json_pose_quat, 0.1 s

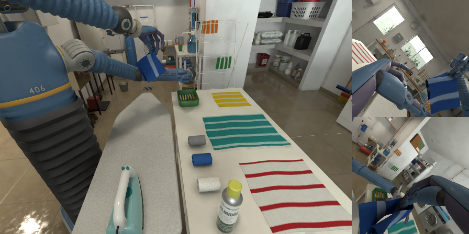R 387 448 1324, -6 42 -90, -12 90 43, 1, tips 18 32 144, 23 49 142, 6 48 141, -10 80 137. L 418 542 1198, -22 -95 22, -97 20 -11, 85, tips 15 27 139, 15 -111 143, 6 -35 81, -9 -32 71. Camera 1014 -113 1514, -55 62 -55, 76 65 -3
{"right": {"position": [0.387, 0.448, 1.324], "rotation": [0.017, 0.065, -0.974, -0.218], "gripper": 0.001, "thumb": [0.018, 0.032, 0.144], "index": [0.023, 0.049, 0.142], "middle": [0.006, 0.048, 0.141], "ring": [-0.010, 0.080, 0.137]}, "left": {"position": [0.418, 0.542, 1.198], "rotation": [0.585, 0.361, -0.509, 0.518], "gripper": 0.085, "thumb": [0.015, 0.027, 0.139], "index": [0.015, -0.111, 0.143], "middle": [0.006, -0.035, 0.081], "ring": [-0.009, -0.032, 0.071]}}

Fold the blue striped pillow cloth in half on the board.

{"right": {"position": [0.398, 0.439, 1.320], "rotation": [-0.008, -0.010, -0.974, -0.228], "gripper": 0.000, "thumb": [0.018, 0.036, 0.143], "index": [0.022, 0.047, 0.140], "middle": [0.006, 0.046, 0.140]}, "left": {"position": [0.425, 0.549, 1.201], "rotation": [0.568, 0.405, -0.492, 0.521]}}
